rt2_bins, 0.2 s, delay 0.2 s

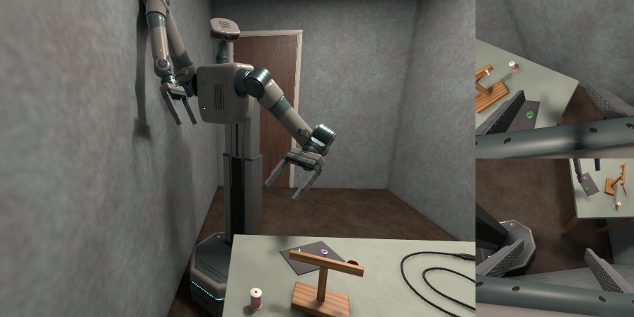R 358 61 391, -7 46 -89, 92 36 11, 128. L 350 526 184, 70 -27 -66, -33 -94 3, 128. Camera 1018 867 503, -75 -60 -27, -62 78 -1

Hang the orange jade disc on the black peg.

0 128 128 128 128 128 128 0 132 142 125 128 126 135 66
